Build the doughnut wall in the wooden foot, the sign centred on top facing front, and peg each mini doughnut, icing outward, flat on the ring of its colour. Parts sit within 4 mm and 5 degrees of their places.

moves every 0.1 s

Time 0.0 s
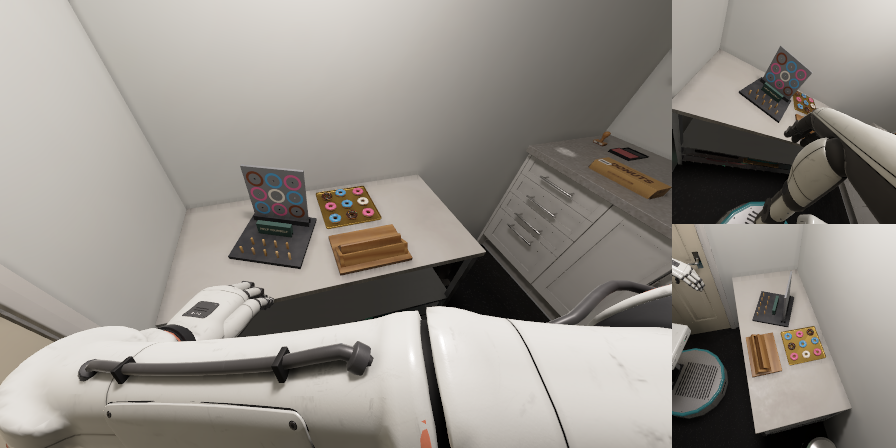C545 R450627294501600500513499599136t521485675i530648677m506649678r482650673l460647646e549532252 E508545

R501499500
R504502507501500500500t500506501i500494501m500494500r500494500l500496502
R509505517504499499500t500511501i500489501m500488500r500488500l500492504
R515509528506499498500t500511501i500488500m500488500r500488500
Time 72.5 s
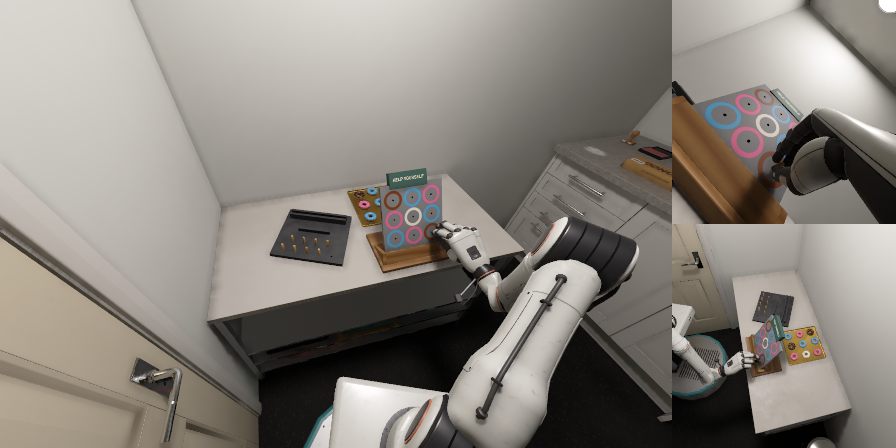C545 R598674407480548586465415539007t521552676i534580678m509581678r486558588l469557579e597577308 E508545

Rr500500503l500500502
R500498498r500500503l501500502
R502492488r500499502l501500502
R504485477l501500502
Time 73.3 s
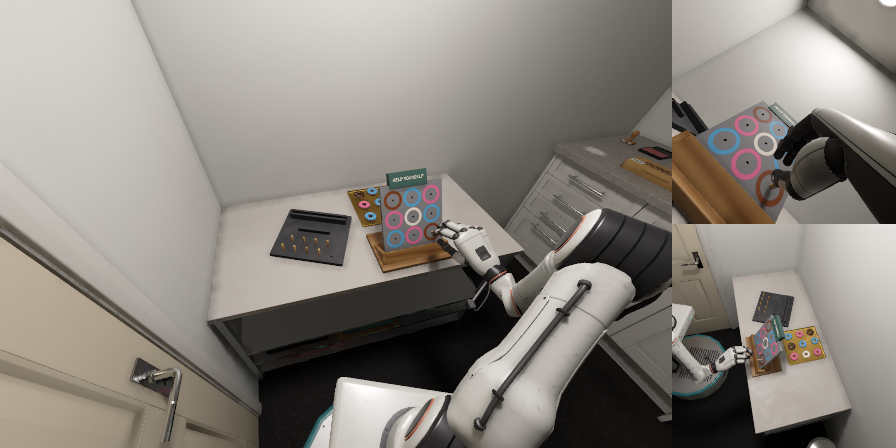C545 R593664396471554579464417543016t521548676i533586678m509585678r486557594l469556584e593564300 E508545

R458483498486487503500
R457482499486487501500
R456482499485487499500
R454482498485487498500
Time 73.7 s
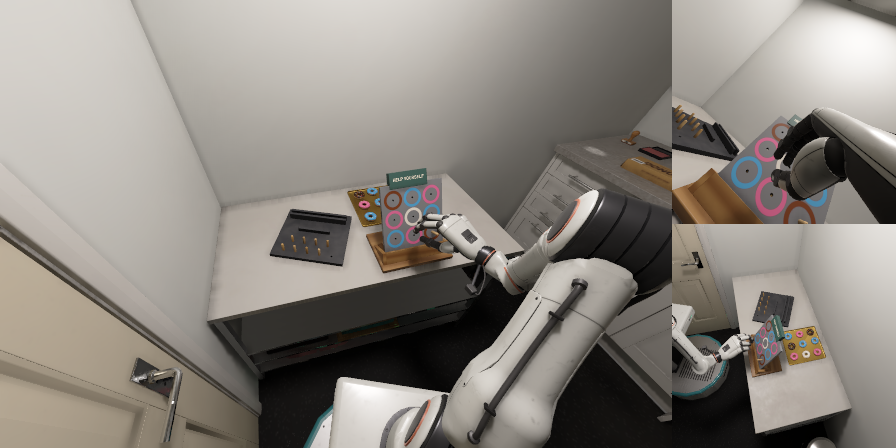C545 R574658394457568559456427553016t521548676i533586678m509585678r486557594l470555585e581553296 E508545

R453483498486488496500
R452484499487488494500
R451486499487489493500
R449488498487490492500
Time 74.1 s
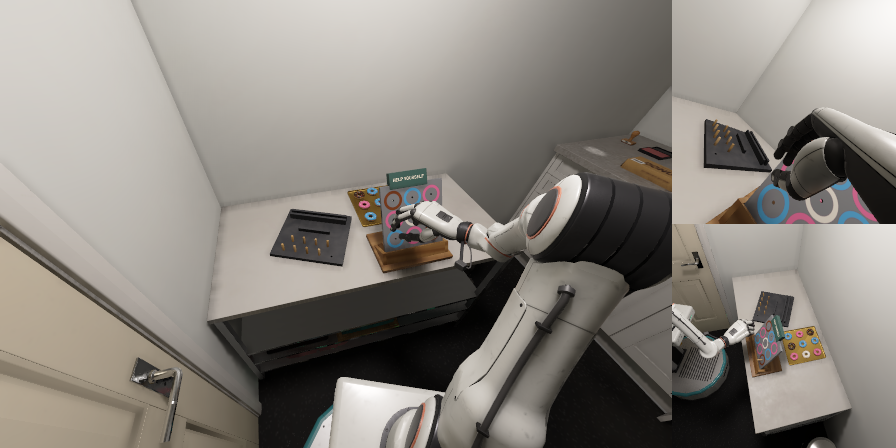C545 R553652392455582535441443558016t521548676i533586678m509585678r486557594l470555585e568545292 E508545

R447492498488490490500
R447497500489490489500
R447504506490491489500
R448510512490492488500
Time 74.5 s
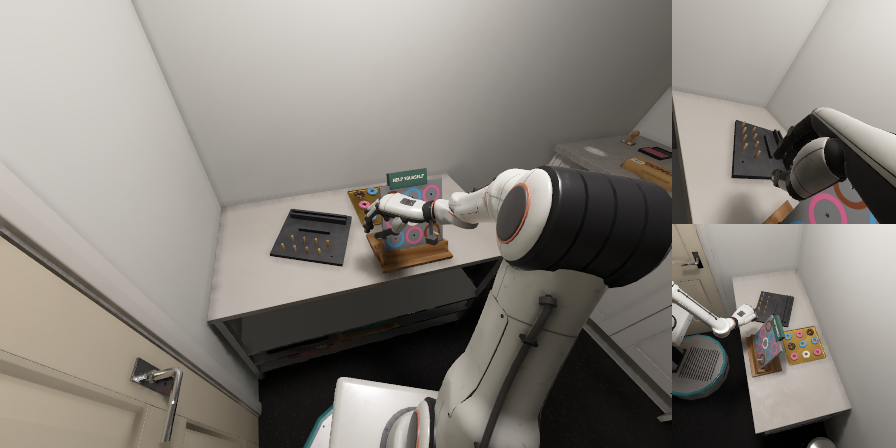C545 R532652392466593513425465556016t521548676i533586678m509585678r486557594l470555585e557542291 E508545

R449514518492494487500
R451516522495496487500
R453518525497497487500
R454520527499498487500
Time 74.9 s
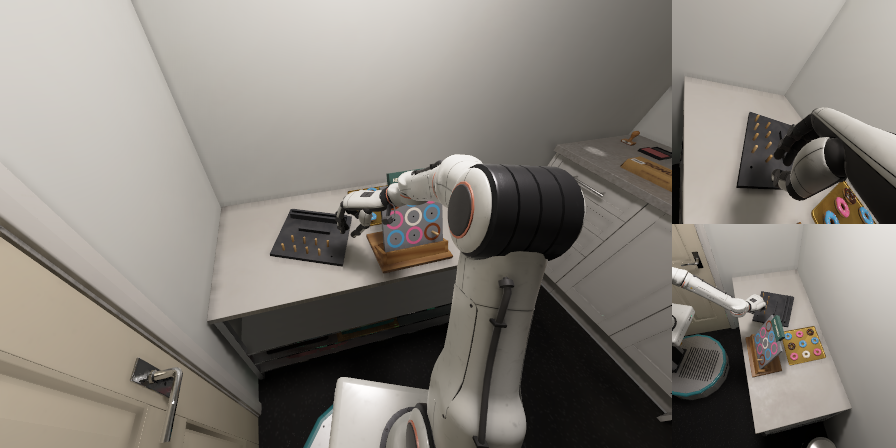C545 R512660401485599500416487553016t521548676i533586678m509585678r486557594l470555585e547546300 E508545

R455522527501499488500
R458523525503501490500
R470527518503501493500
R483531510503501496500
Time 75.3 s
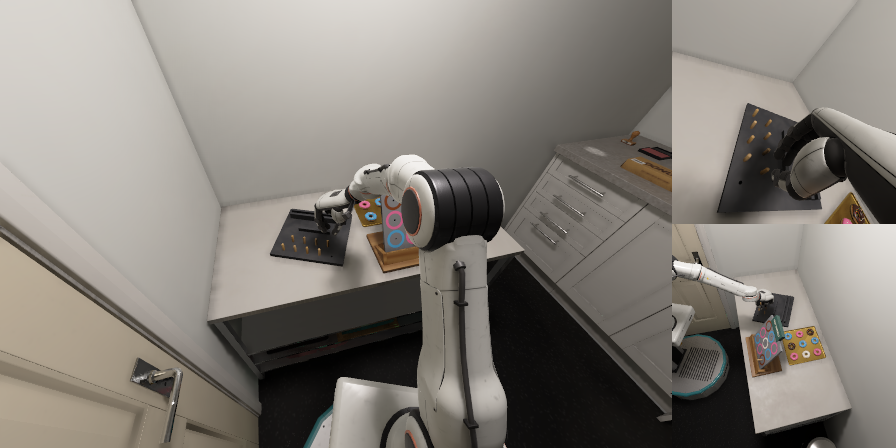C545 R496671411502600501415501552016t521548676i533586678m509585678r486557594l470555585e537554309 E508545

R494529503
R500522500
R502515499
R502510499
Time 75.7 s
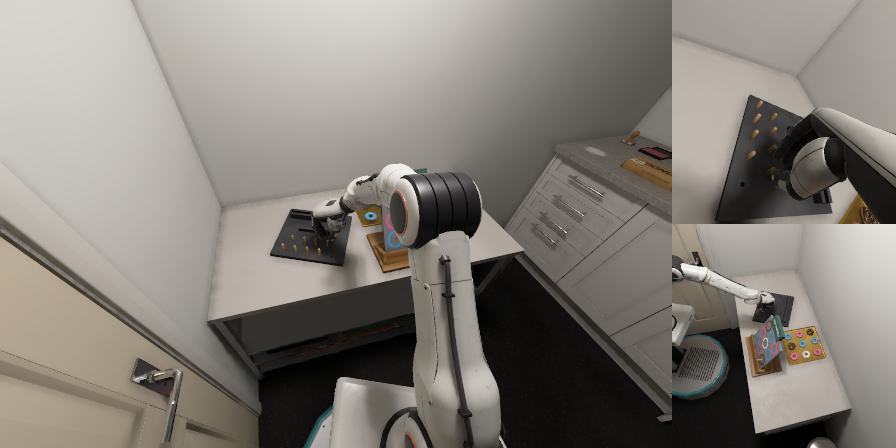C545 R494681412503600502415501553016t521548676i533586678m509585678r486557594l470555585e536557313 E508545

R501505499
hold
hold
hold
hold
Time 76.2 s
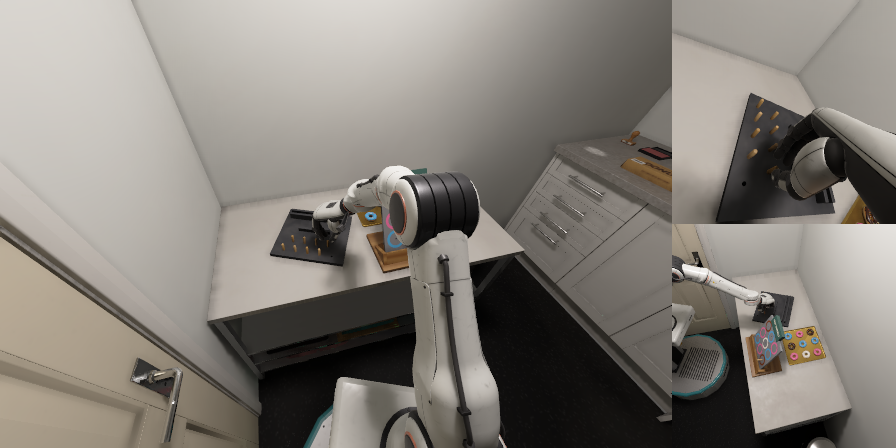C545 R494682413502600503415501553016t521548676i533586678m509585678r486557594l470555585e536558314 E508545

hold
hold
R502499499
hold
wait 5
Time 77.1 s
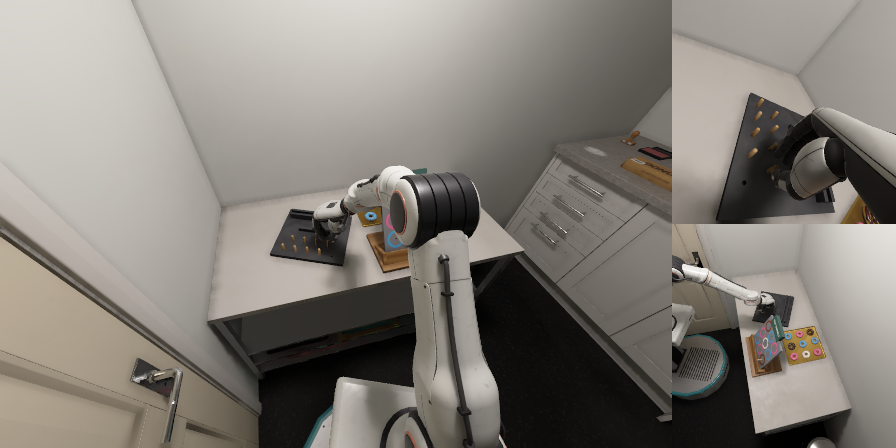C545 R494683413502600503415501553016t521548676i533586678m509585678r486557594l470555585e536558314 E508545

R502506498t500504500i500495500m500495500
R503513498
R503513498i500495500m500495500
R502506499t500503500i500495500m500495500
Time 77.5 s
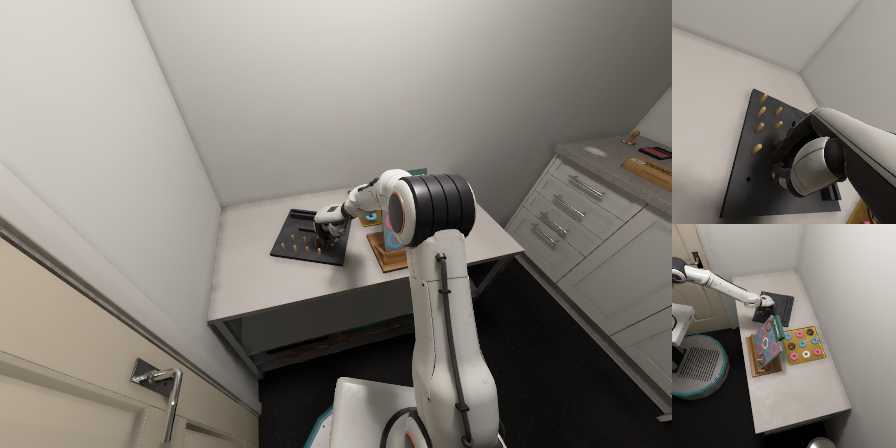C545 R495687412502600502415501553007t522552676i533580678m509579678r486557594l470555585e536560315 E508545

Rt500503500i500495500m500495500
Ri500494500m500495500
Rt500503500
Rt500502499i500499499m500499499r500500499l500500499
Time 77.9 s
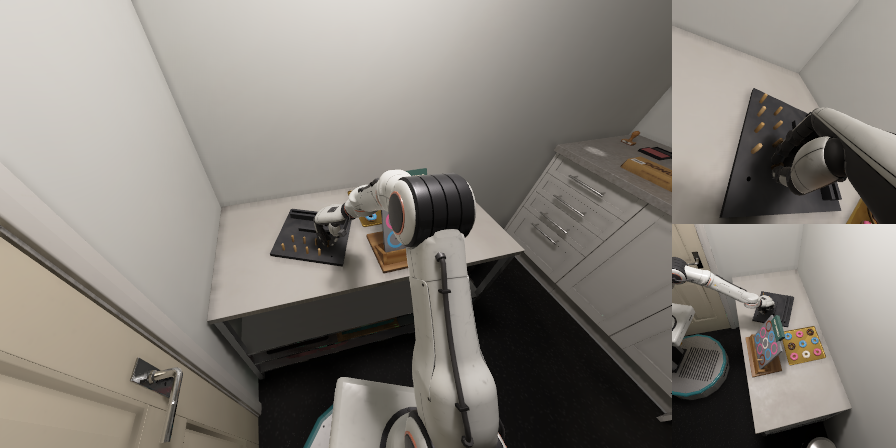C545 R495687412502600503415501553000t522554677i534575679m509575678r486557594l470555584e536560316 E508545

Rt500504499r500500496l500501497
Rt500505499i499497499m500497499l501500496
Rr500500496l501501496
Rr500500496l501501497
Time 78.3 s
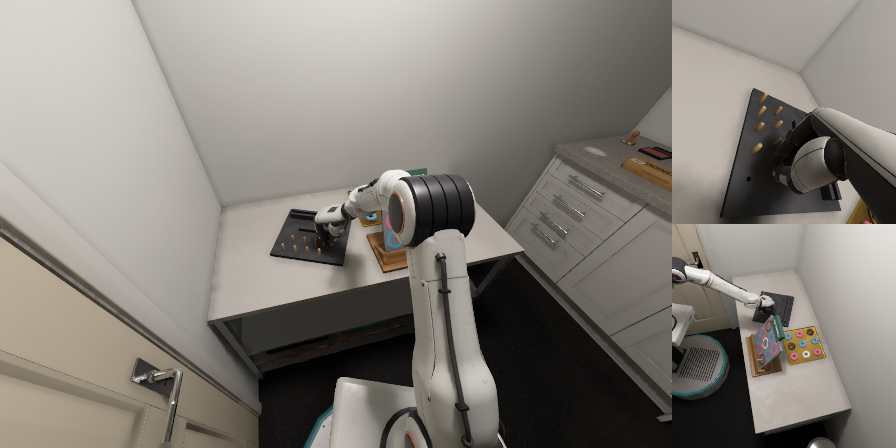C545 R495687412502600503415501553000t522555677i534575678m509574678r486557589l470556580e536560316 E508545

Rr500501496l500501497
hold
R500497499r499502498
R501485499
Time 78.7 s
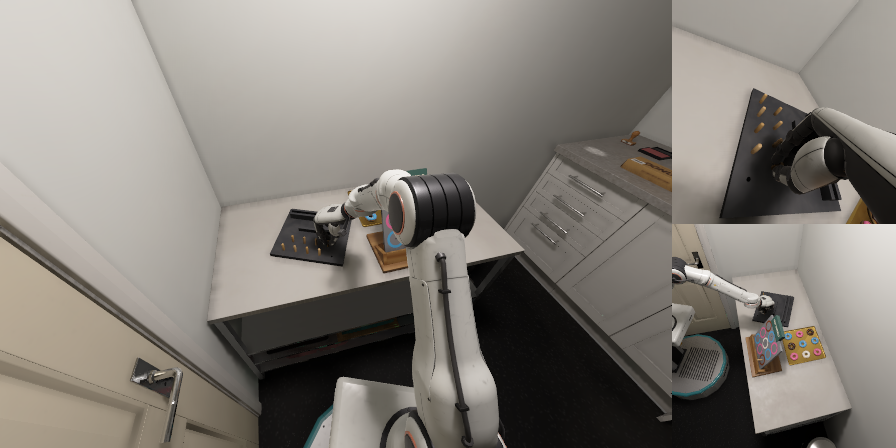C545 R495687412502600502415501553000t522554677i534575678m509574678r486558585l470557577e536560315 E508545

R503471498
R513462492501497502500
R525461484501494504500
R538467478502493506500
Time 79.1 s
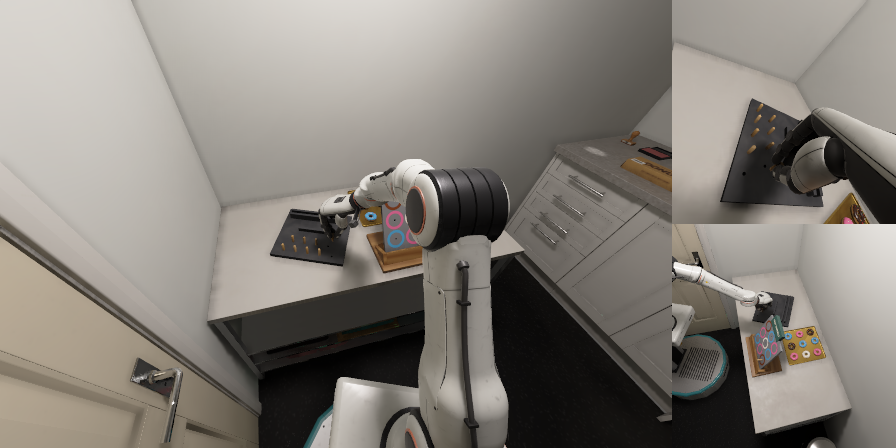C545 R502671408498600505413496548000t522555677i534575678m509574678r486559585l469557577e540553308 E508545

R545474474504492508500
R549480472506492509500
R550481472507494510500
R551483473509496510500
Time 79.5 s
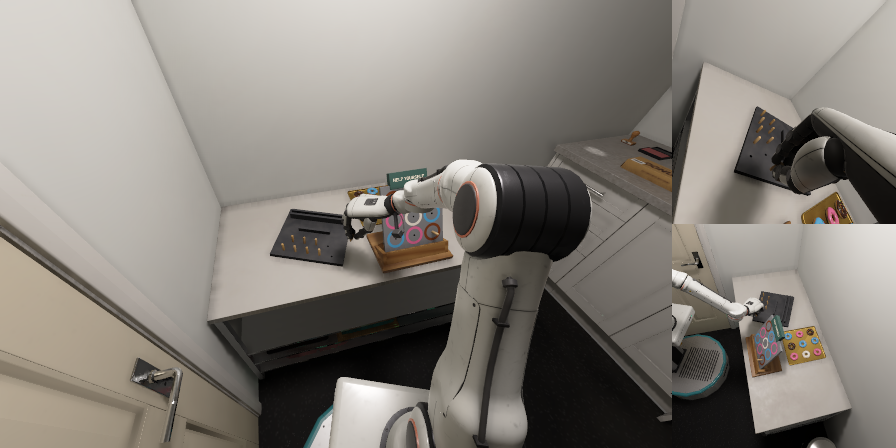C545 R521662397484598515410479538000t522555677i534575678m509574678r485559585l469557577e550545298 E508545

R553485475512497510500
R553488478514499509500
R554491480515501508500
R552495484516503507500
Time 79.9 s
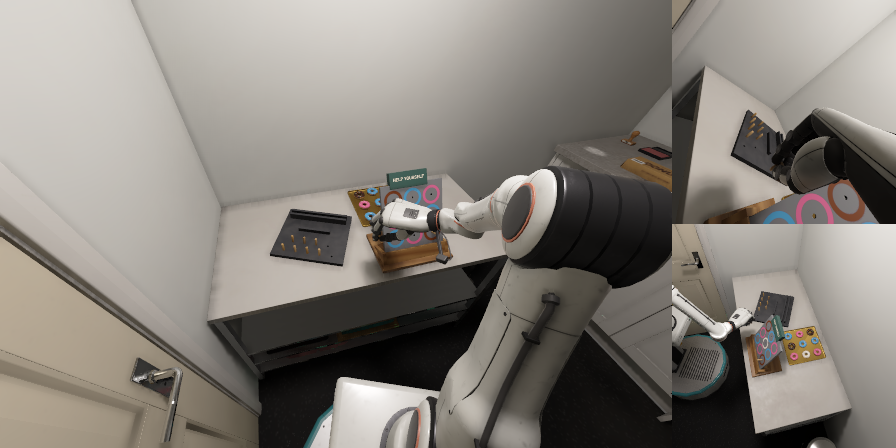C545 R542656390471588537414459531000t522555677i534575678m509574678r485559585l469557577e560543291 E508545

R550498487516505506500
R547502490516506504500
R546505492517506503500
R544509494517507502500
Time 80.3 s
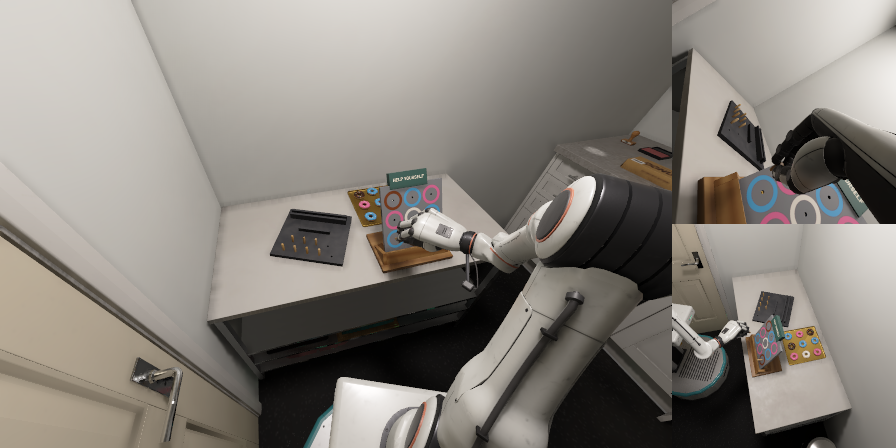C545 R562656388470574561420446526000t522555677i534575678m509574678r485559585l469557577e570545290 E508545

R543512496517508501500
R540515498516508500500
R537518501516508499500
R529520508514507498500
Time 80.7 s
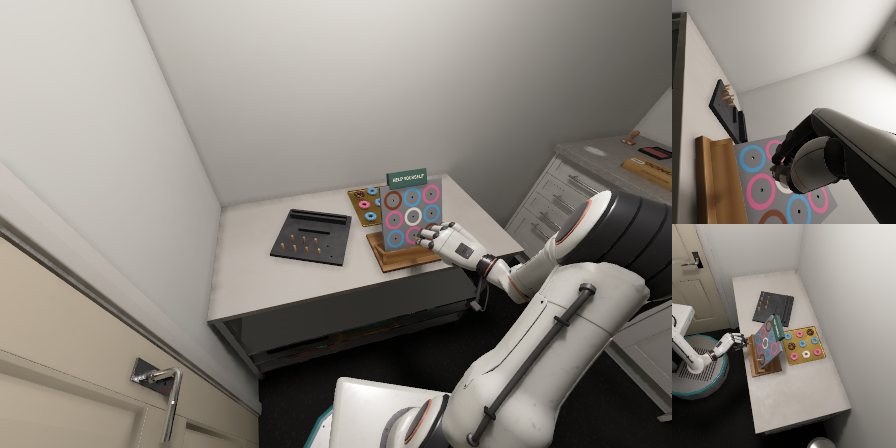C545 R579662389478556579423440521000t522555677i534575678m509574678r485559585l469557577e583553294 E508545

R519521514510506497500
R508517516506504498500
R501512515
R498507511
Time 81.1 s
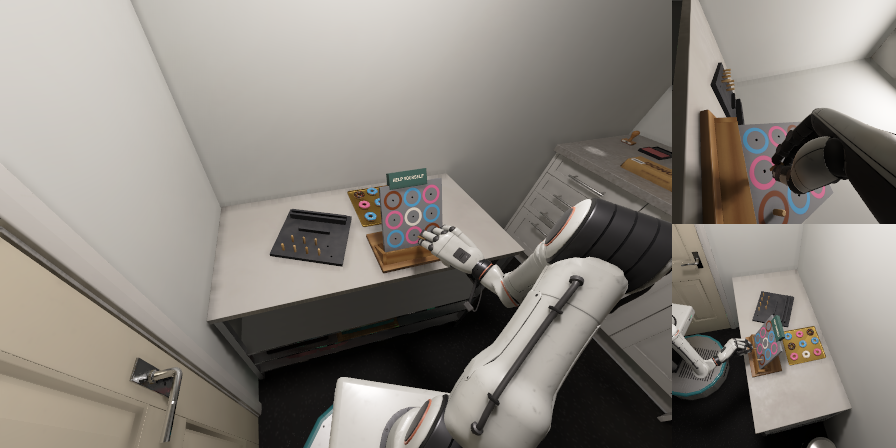C545 R582668396482551584423440520000t522555677i534575678m509574678r485559585l469557577e589561300 E508545

R497504507
R498501503
hold
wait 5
R499500499
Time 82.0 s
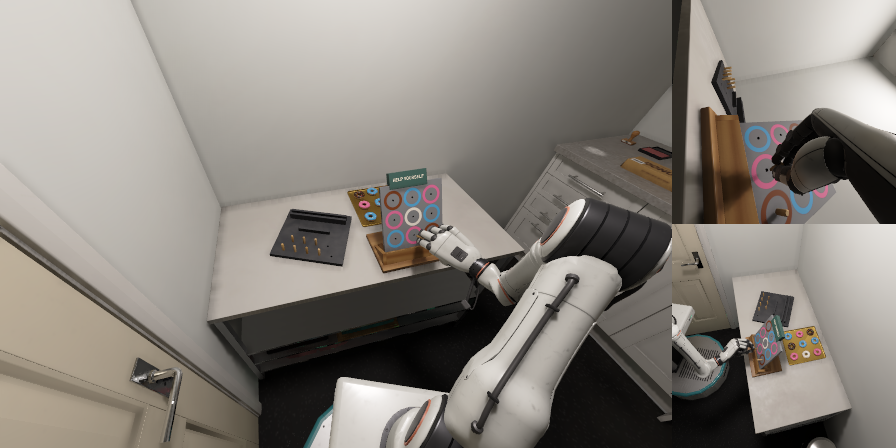C545 R582669397483551584422440520000t522555677i534575678m509574678r485559585l469557577e589562302 E508545

hold
R499499499
hold
R499499499
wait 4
R499502501
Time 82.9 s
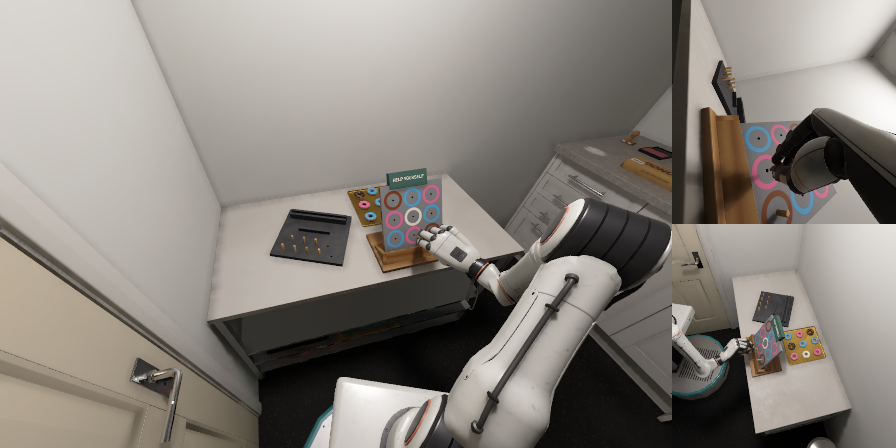C545 R581669397483551584423440520000t522555677i534575678m509574678r485559585l469557577e589562302 E508545

R498505503
R497505503
R498502503
R499500503
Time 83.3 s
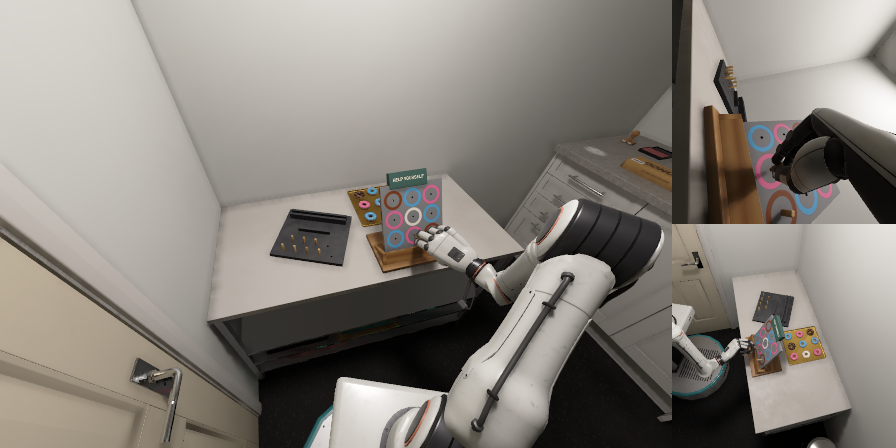C545 R580671399482551584423440520000t522555677i534575678m509574678r485559585l469557577e589564304 E508545

R499499502
R498499502
R498499502
R499500502
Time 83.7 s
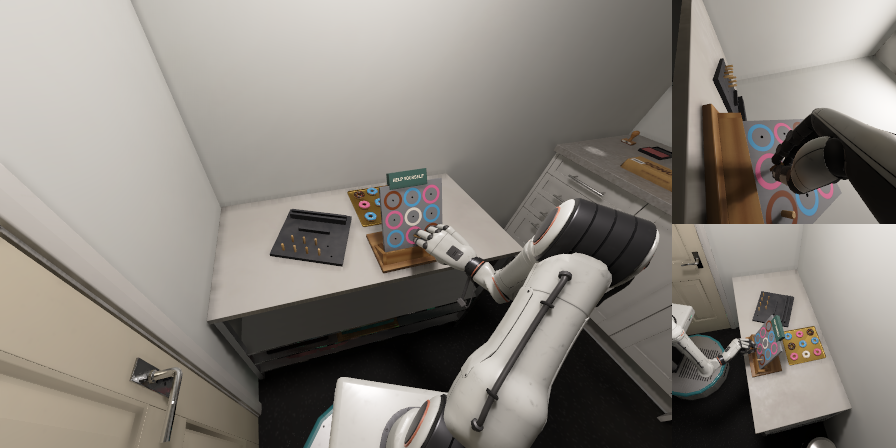C545 R580671400482551584422440520000t522555677i534575678m509574678r485559585l469557577e588564304 E508545

R499501502
hold
hold
hold
hold
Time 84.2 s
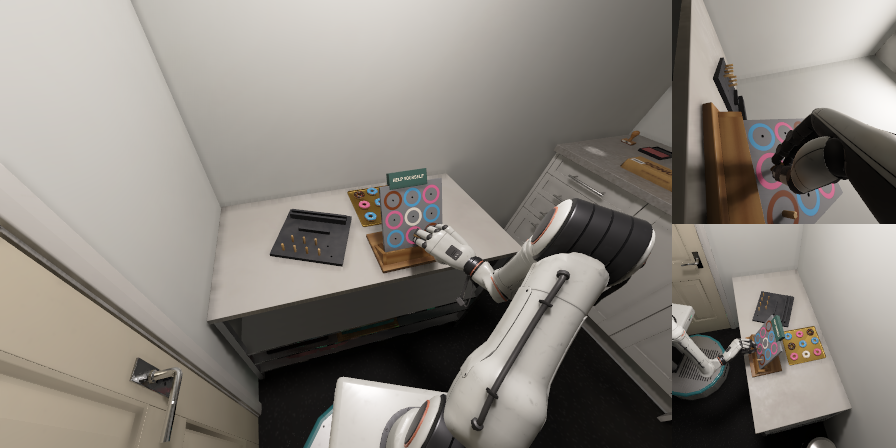C545 R580672401483551584422440520000t522555677i534575678m509574678r485559585l469557577e588565305 E508545

hold
R500500500
R500501502500499500500
R500501503499498501500
R500500503
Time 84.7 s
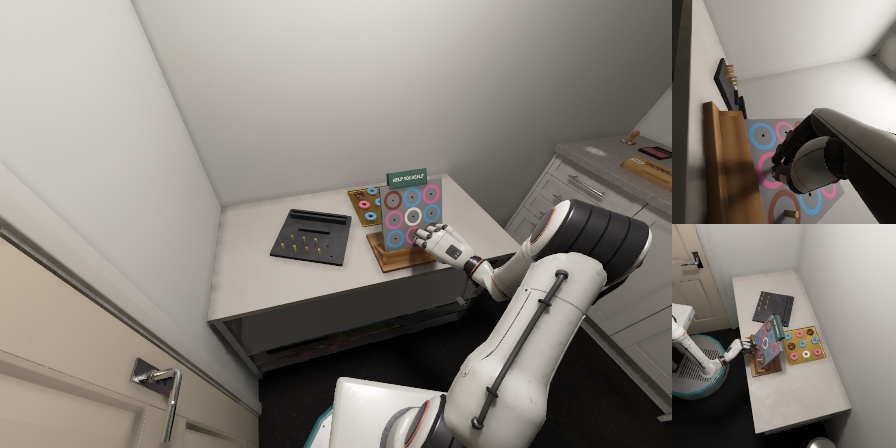C545 R580673402481551584423440519000t522555677i534575678m509574678r485559585l469557577e589566306 E508545

R500500502
hold
hold
hold
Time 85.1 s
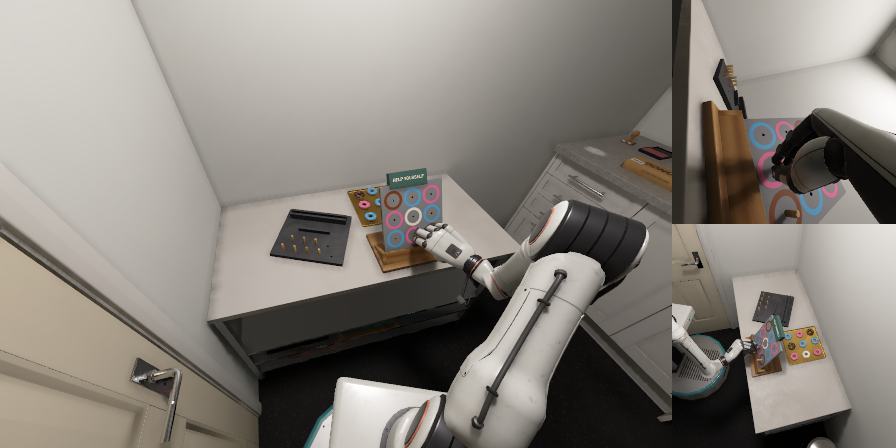C545 R580673403481551584423440519000t522555677i534575678m509574678r485559585l469557577e589567306 E508545

hold
hold
hold
hold
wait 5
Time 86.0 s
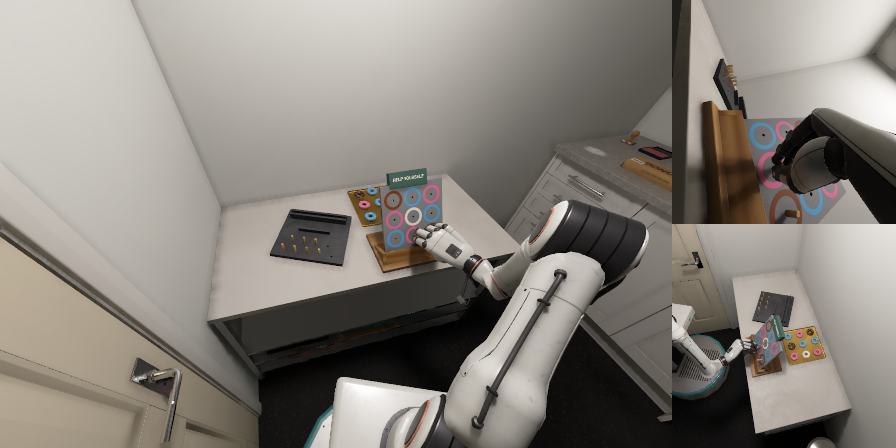C545 R580673403481551584423440519000t522555677i534575678m509574678r485559585l469557577e589567306 E508545

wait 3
Rt500503499i500499499m500499499
Rt500499500i500503500m500504500r500500503l501500502
Rt500495500i501511501m500509500l500499502
Rt500493500i501511501m500510500r500500503l500499502
Ri500506499m500507500r500500503l500500502
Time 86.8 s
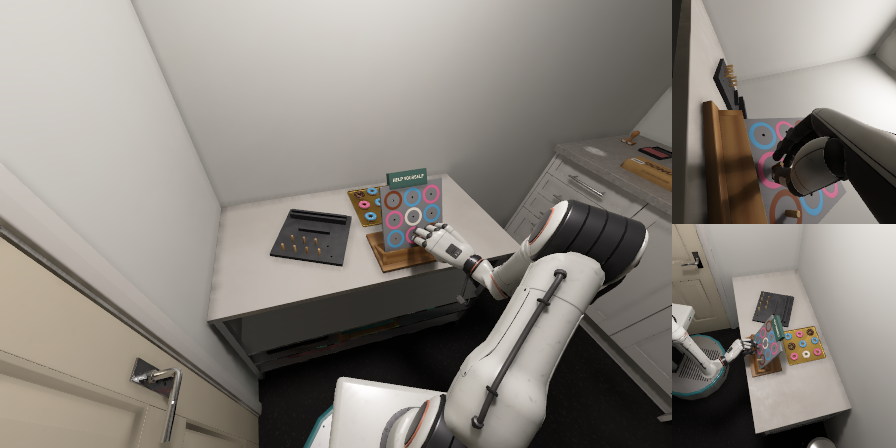C545 R580673403481551584423440519011t521550677i534584679m509582678r486559588l469556580e589567306 E508545

Ri499501499r500500503l501500502
Rr500500503l501500502
Rl500500502
R501495493r500499502l500500502
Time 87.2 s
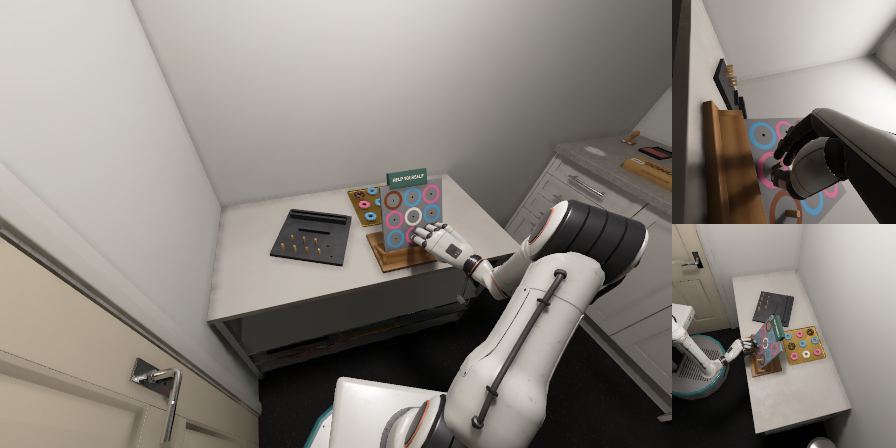C545 R580673403481551584423440519016t522548677i534585678m509585678r486559592l469556582e589567306 E508545

R504489483
R500483475497498500500r500499501l501499501
R491480473492496502500r500499501l501499501
R480482479488494503500
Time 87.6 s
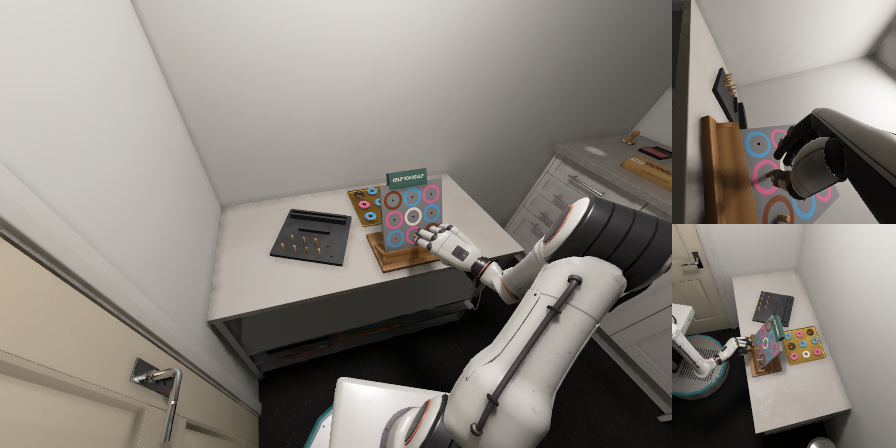C545 R579667394478555580423440520016t522548677i533585678m509585678r486557593l470555584e587559300 E508545

R471487489485493503500
R464491497483493502500
R462492499483493501500
R461492499483493499500
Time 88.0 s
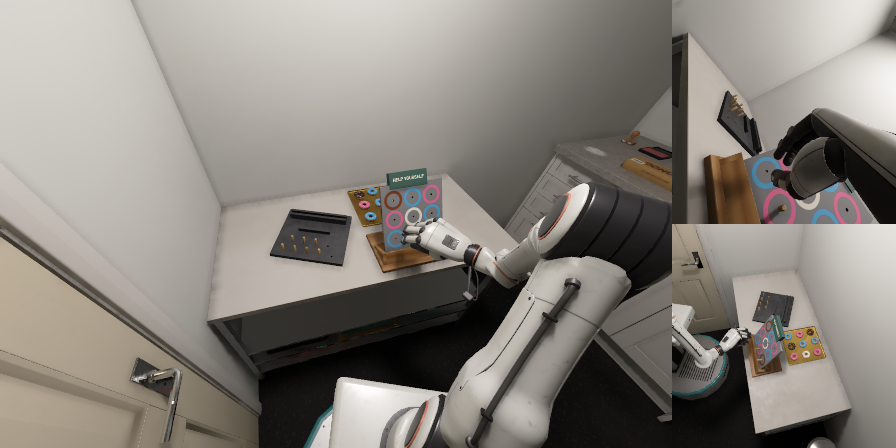C545 R565664390469572562422443527016t522548677i533585678m509585678r486557594l470555584e577551296 E508545

R460493500483494498500
R458494501483495497500
R457495503484495496500
R454496505484495495500
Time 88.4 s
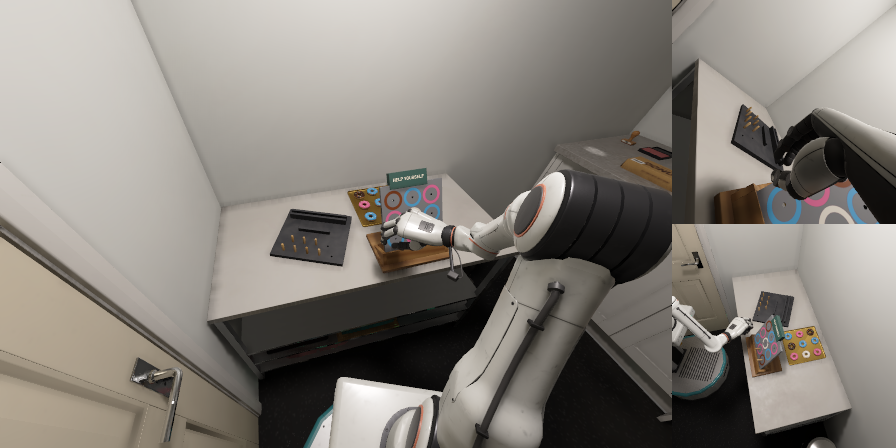C545 R547663389469587539417455534016t522548677i533585678m509585678r486557594l470555584e565546294 E508545

R450498506484496494500
R448500508485498492500
R446501510487499491500
R446503511489501491500
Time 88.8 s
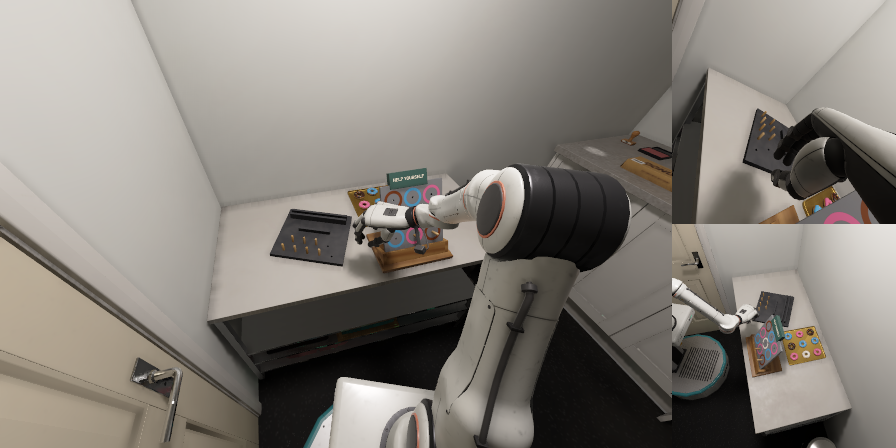C545 R526664392479596516411474539016t522548677i533585678m509585678r486557594l470555584e554544296 E508545

R445504511491502491500
R446505512493504491500
R446506512495505491500
R448508511497506492500
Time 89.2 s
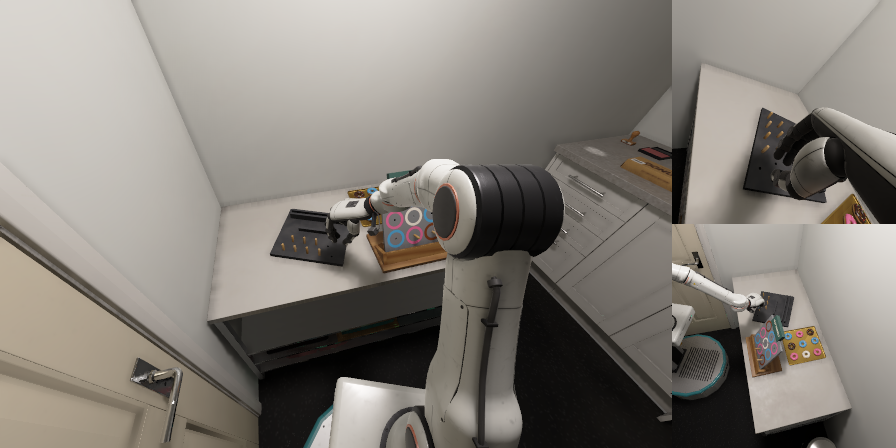C545 R504667397494600503411493545016t522548677i533585678m509585678r486557594l470555584e543546299 E508545

R449509511499507493500
R459515508500506495500
R476523505501504498500
R491526501
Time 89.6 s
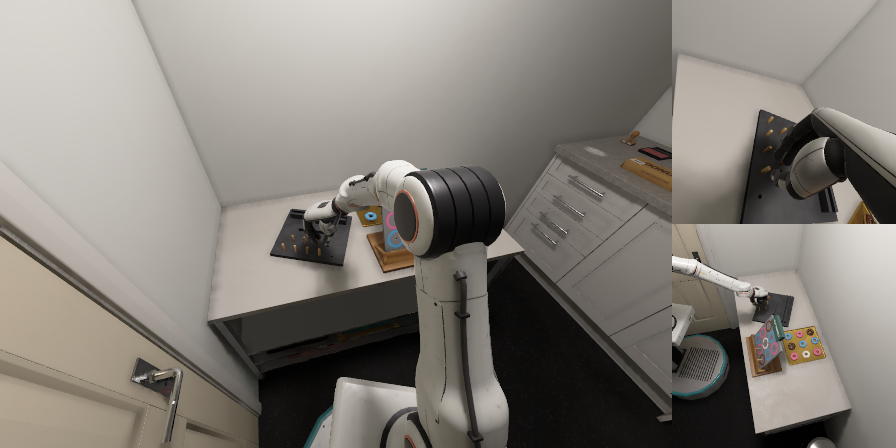C545 R487674401503600501415502553016t522548677i533585678m509585678r486557594l470555584e534550304 E508545

R498522499
R501516499
R502512499
R502506499
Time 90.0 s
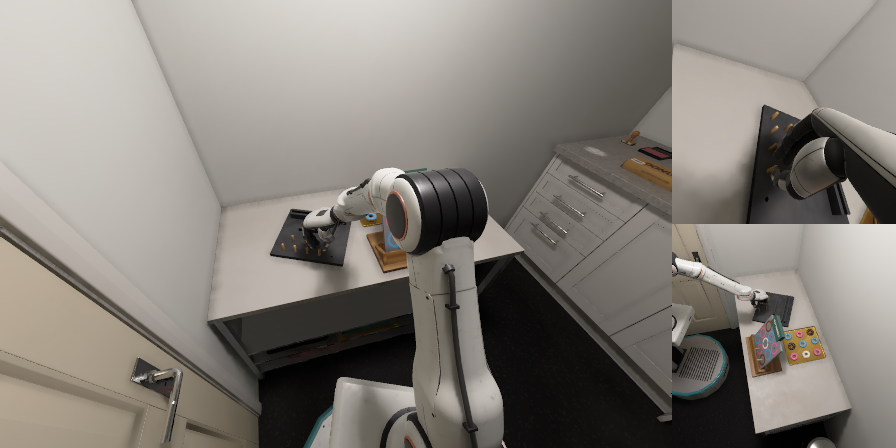C545 R486682401503600502415501553016t522548677i533585678m509585678r486557594l470555584e533553307 E508545

R501502499
hold
hold
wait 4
R502499499
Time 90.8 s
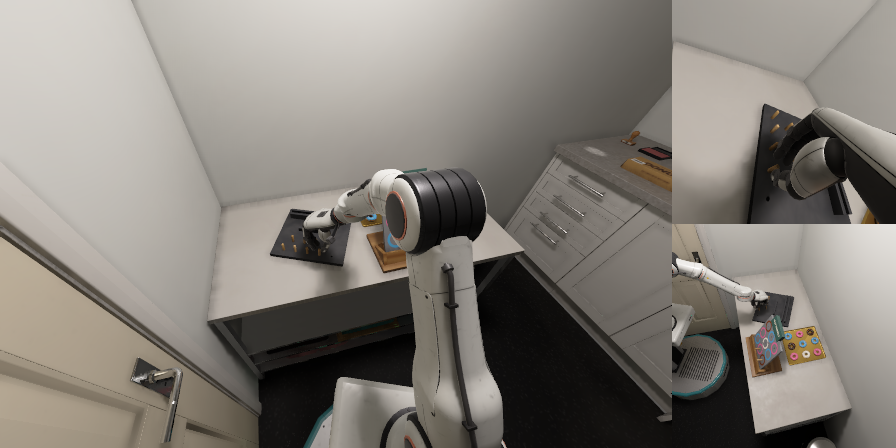C545 R486683401502600502415501553016t522548677i533585678m509585678r486557594l470555584e533553308 E508545

hold
hold
hold
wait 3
R501505499t500505500i500495500m500495500
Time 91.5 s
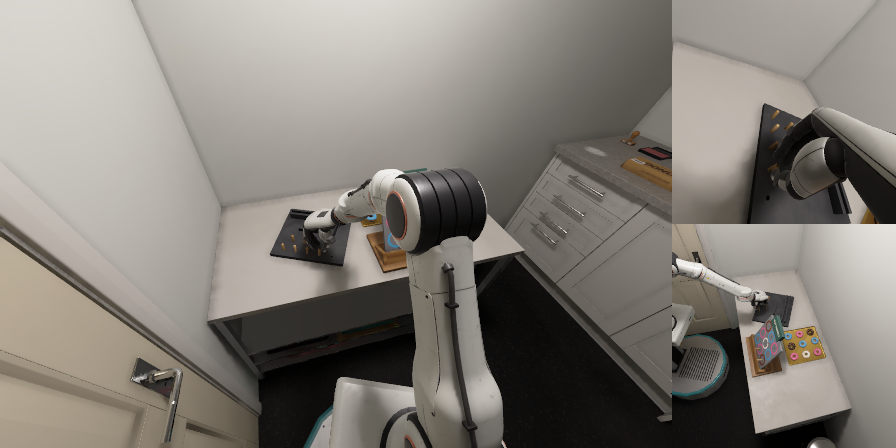C545 R487683401502600502415501553016t522548677i533585678m509585678r486557594l470555584e533553308 E508545

R501511499500501500500
R501510499t500505500i500495500m500495500
R500504499t500504500i500495500m500495500
R501501499t500504500i500495500m500495500
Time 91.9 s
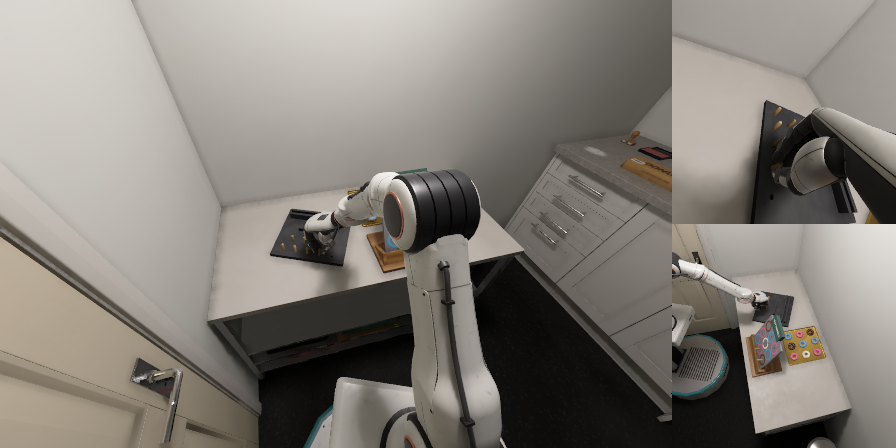C545 R487687401502600502416501554004t522554677i534579678m509579678r486557594l470555584e532554309 E508545

Rt500504500i500494500m500495500
Rt500501500i500499500m500499500
Rt500504499i499498499m500499499r500501498l500501498
Rt500504498r500500496l501501496
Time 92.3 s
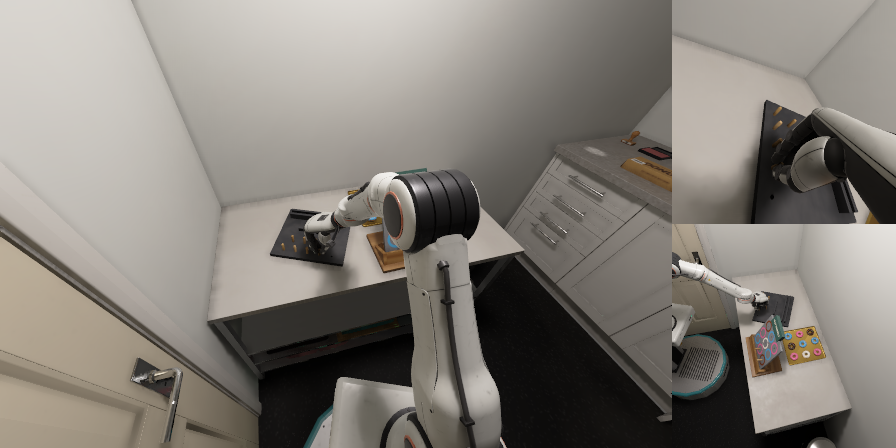C545 R487687401502600502416501554000t522555677i534576678m509576678r486557593l470555584e532555310 E508545

Rt500506499i499496499m500497499r500500496
Rt500505499r500500496l501501496
Rr500501496
Rl500501497
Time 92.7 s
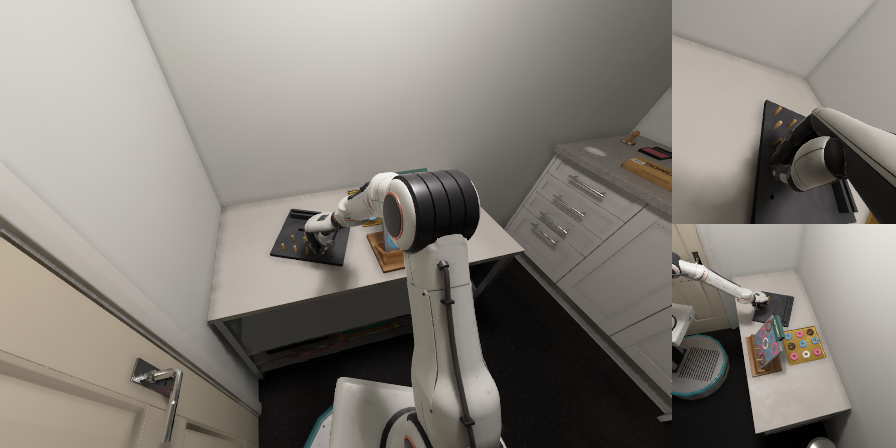C545 R487687401502600502416501554000t522556677i534575678m509576678r486557588l470557579e532555310 E508545

Rr500501497
R501497499
R501486499
R503473498
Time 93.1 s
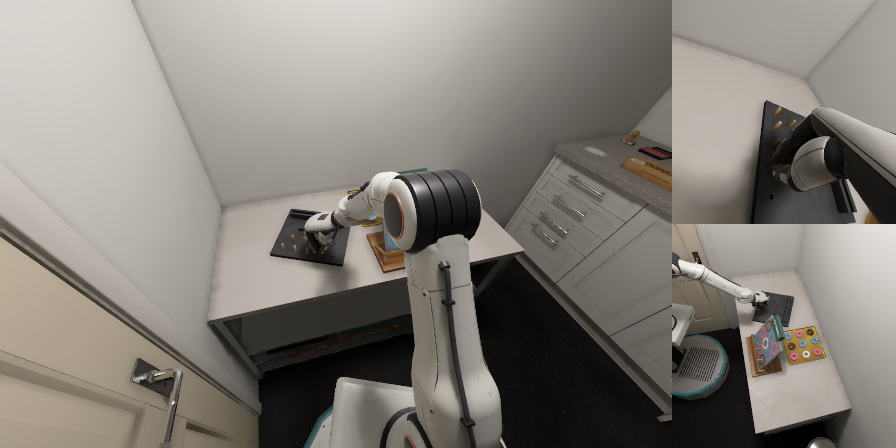C545 R487685401502600502416501554000t522556677i534575678m509576678r486558585l470557577e533554308 E508545

R513463496501496501500
R527462494502492503500
R541470492505490506500
R550481490507488508500
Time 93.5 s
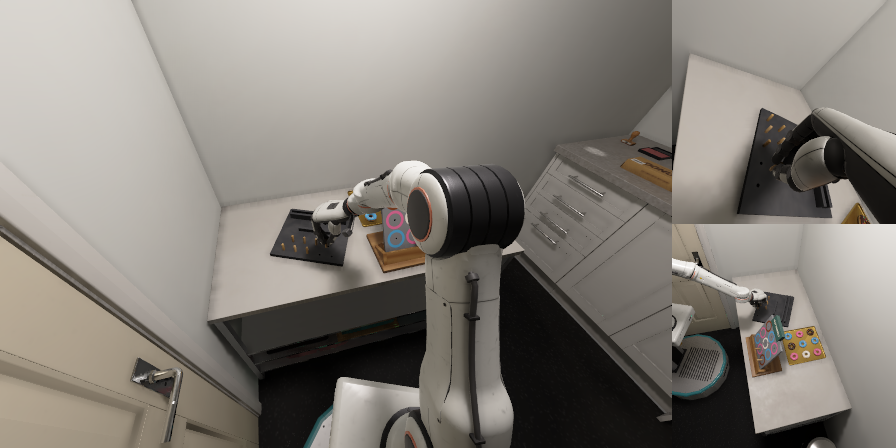C545 R496670399498600507411495545000t522556677i534575678m509576678r486558585l470557577e539547301 E508545

R553489489508488509500
R554492489510490510500
R554495488512492510500
R553498488514495510500
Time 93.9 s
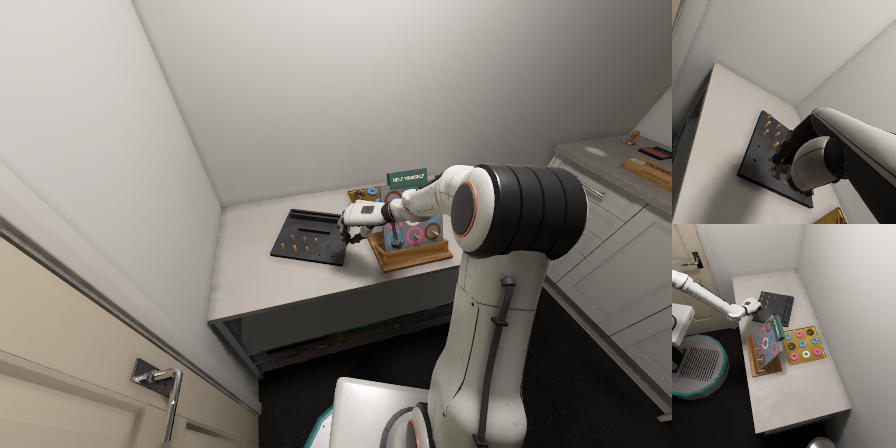C545 R517666396481596521407476529000t522556677i534575678m509576678r486558585l470557577e551546298 E508545

R549499489515497509500
R545500489515499507500
R542501489516500506500
R540501489516502505500
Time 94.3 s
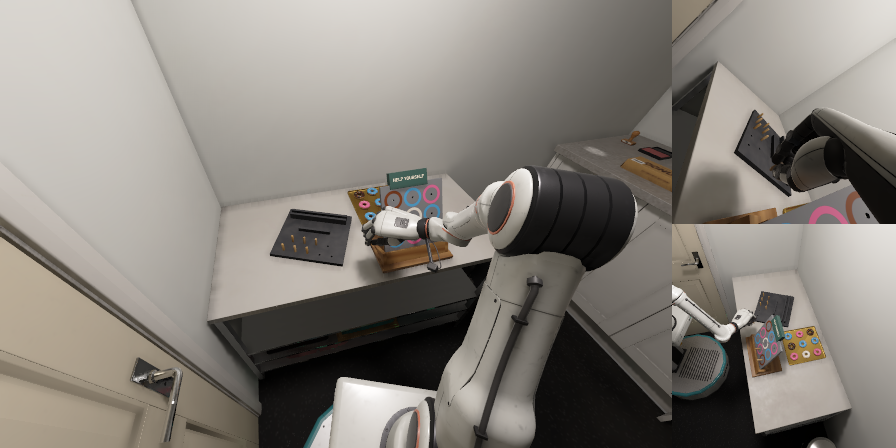C545 R536665392469585543411459519000t522556677i534575678m509576678r486558585l470557577e562547298 E508545

R539501489517503504500
R537501489517504503500
R534502489517506502500
R532501489517507501500
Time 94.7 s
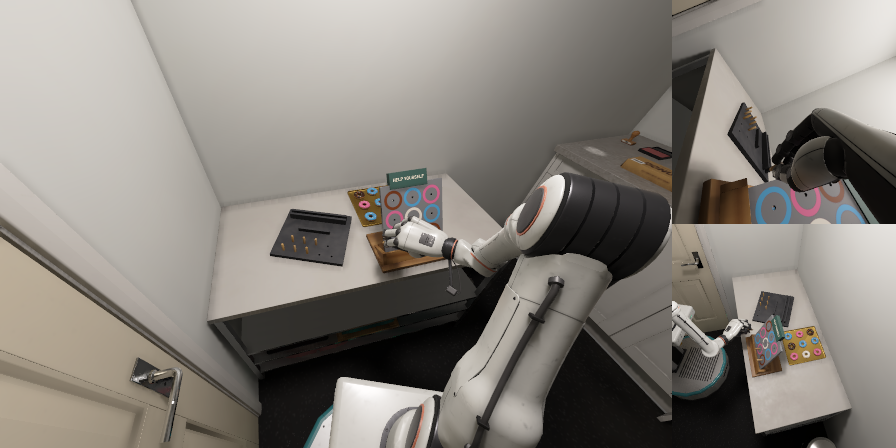C545 R551665389468569565415450512000t522556677i534575678m509576678r486558585l470557577e571549297 E508545

R530501488516507500500
R527502489515507499500
R520506495513507499500
R512510502510506499500
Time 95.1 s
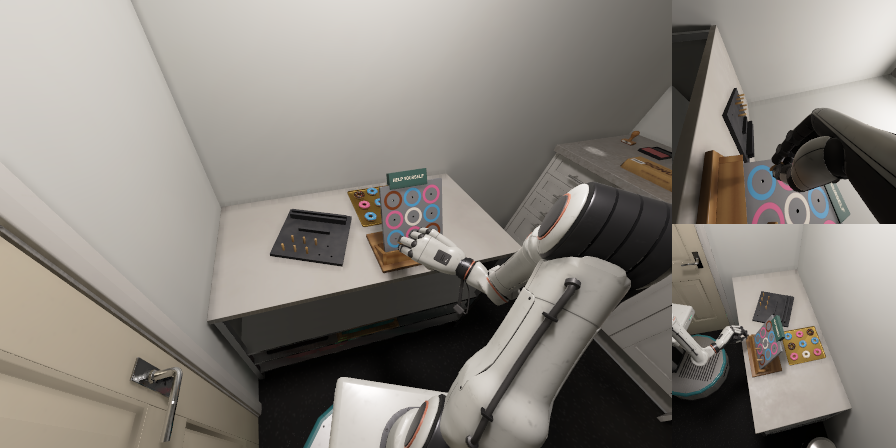C545 R563665387476553581416447509000t522556677i534575678m509576678r486558585l470557577e579553297 E508545

R504511509506504499500
R499509512
R497506511
R498504507
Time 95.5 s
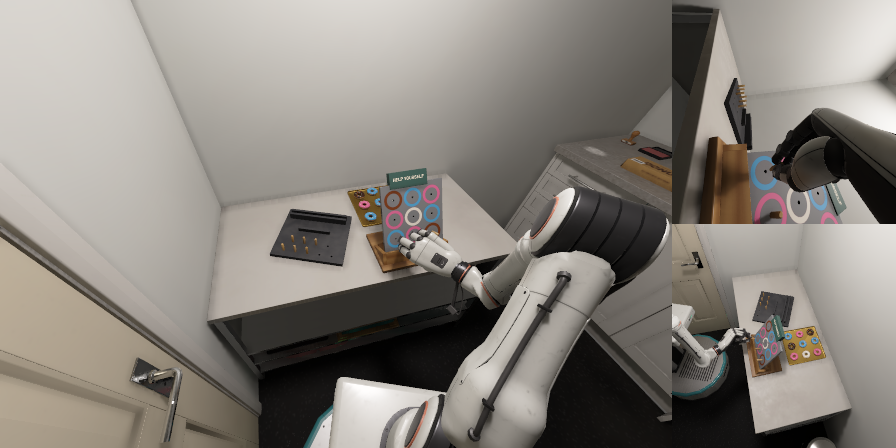C545 R563669391479549585415447509000t522556677i534575678m509576678r486558585l470557577e581557302 E508545

hold
R499500500
hold
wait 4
R499499499
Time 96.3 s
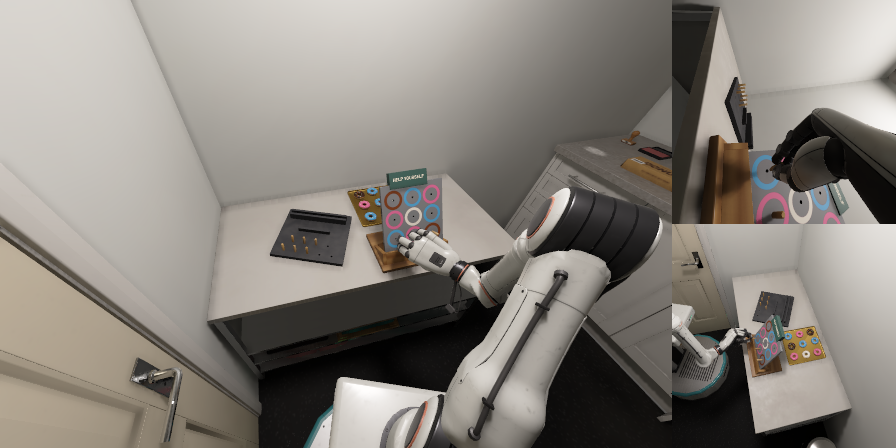C545 R563669392479549585415447510000t522556677i534575678m509576678r486558585l470557577e581558302 E508545

hold
hold
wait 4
R499502502
R499505504
